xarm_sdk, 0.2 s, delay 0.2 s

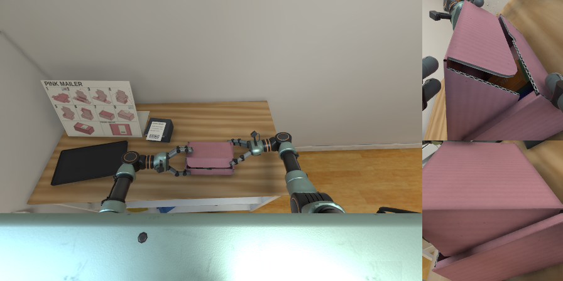R 454 -94 91, -6 96 -27, 90 -6 -44, 126, tips 0 -83 142, 12 73 146, -12 82 141. L 397 103 102, 10 -97 -22, -63 11 -77, 101, tips 0 60 146, 12 -58 147, -12 -58 147. Base. Head 0 60. Camera 119 0 770, 50 0 -86, 0 -100 0
right.set_servo_cartesian([453.7, -94.1, 91.0, -121.2, -59.2, 31.2])
right.set_gripper_position(850)
right.move_thumb(0.0, -82.8, 141.6)
right.move_index(11.5, 72.7, 146.3)
right.move_middle(-11.5, 82.4, 141.0)
left.set_servo_cartesian([397.3, 102.5, 101.5, -106.1, -37.0, -164.3])
left.set_gripper_position(680)
left.move_thumb(0.0, 59.7, 145.7)
left.move_index(11.5, -58.3, 146.8)
left.move_middle(-11.5, -58.5, 146.7)
base.move(0.0, 0.0, 0.0)
head.move(0.0, 59.7)

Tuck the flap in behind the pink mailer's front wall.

right.set_servo_cartesian([456.4, -95.2, 89.9, -120.9, -58.8, 30.9])
right.set_gripper_position(717)
right.move_thumb(0.0, -55.8, 150.6)
right.move_index(11.5, 55.6, 150.6)
right.move_middle(-11.5, 69.0, 146.0)
left.set_servo_cartesian([397.7, 101.7, 102.8, -106.1, -37.0, -164.3])
left.set_gripper_position(694)
left.move_thumb(0.0, 59.7, 145.6)
left.move_index(11.5, -58.8, 146.6)
left.move_middle(-11.5, -60.0, 146.6)
base.move(-0.1, -0.1, 0.0)
